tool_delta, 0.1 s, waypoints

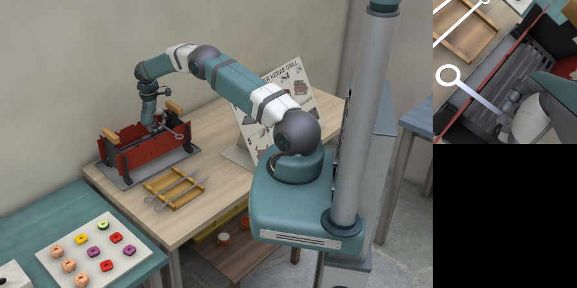R -222 927 1395, 48 80 37, -63 60 -49, 0, tips 17 35 107, 19 53 108, 6 44 66. Base. Camera 1042, -1 59 81, 100 2 0

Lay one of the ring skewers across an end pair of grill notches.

R500500500500500500513t500491500i499512499m500499503 B500500500
